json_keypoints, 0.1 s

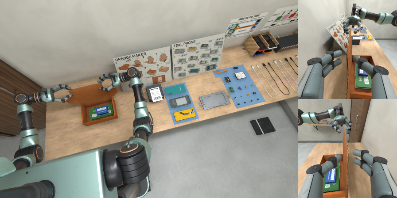R 582 -95 278, 11 95 -31, 99 -8 10, 26, tips 0 -22 146, 12 21 147, -12 21 146. L 582 107 277, 12 -94 -31, -99 -9 -10, 26, tips 0 22 145, 12 -21 146, -12 -21 147. Base. Camera 60 -306 1094, 39 -7 -92, -25 -97 -3
{"right": {"points": [569.2, -208.8, 315.0, 559.6, -93.4, 276.1, 604.9, -97.2, 280.5], "thumb": [0.0, -22.0, 145.6], "index": [11.5, 20.9, 146.7], "middle": [-11.5, 20.6, 146.5]}, "left": {"points": [567.7, 220.8, 313.6, 558.8, 105.3, 274.7, 604.7, 109.6, 279.1], "thumb": [0.0, 22.3, 145.5], "index": [11.5, -21.1, 146.5], "middle": [-11.5, -21.0, 146.8]}, "base": [0.0, 0.0, 0.000]}

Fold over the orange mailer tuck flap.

{"right": {"points": [570.2, -197.8, 312.9, 560.4, -82.4, 273.9, 606.3, -86.3, 278.3], "thumb": [0.0, -22.5, 146.0], "index": [11.5, 21.3, 146.9], "middle": [-11.5, 21.0, 146.6]}, "left": {"points": [568.6, 210.8, 311.5, 559.8, 95.3, 272.5, 605.6, 99.6, 276.9], "thumb": [0.0, 22.4, 145.4], "index": [11.5, -20.6, 146.4], "middle": [-11.5, -20.6, 146.7]}, "base": [0.0, -0.1, 0.000]}
